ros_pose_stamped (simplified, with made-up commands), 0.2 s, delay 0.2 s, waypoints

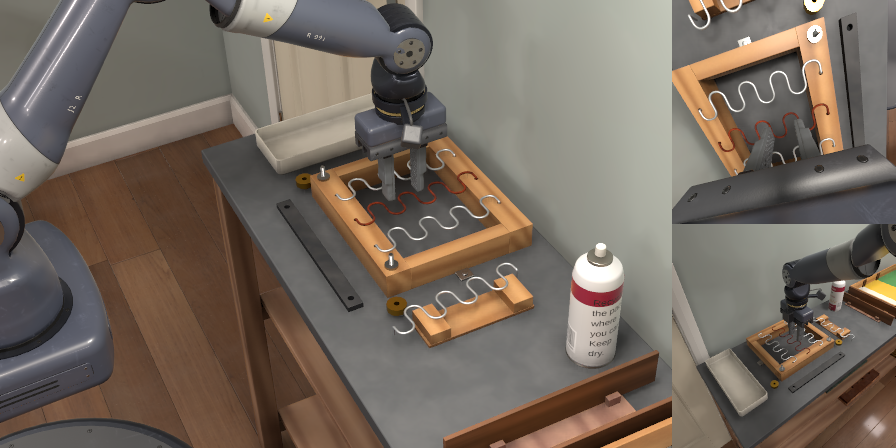R 593 -57 74, 0 1 -100, -100 3 0, 32. Camera 44 -1121 985, 30 72 -63, 90 -44 -7
pose: {position: {x: 0.5934, y: -0.0571, z: 0.0738}, orientation: {x: -0.696, y: 0.718, z: 0.003, w: 0.002}}
gripper: {position: 0.0318}

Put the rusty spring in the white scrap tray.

pose: {position: {x: 0.6283, y: -0.0586, z: 0.0738}, orientation: {x: -0.700, y: 0.714, z: 0.002, w: 0.004}}
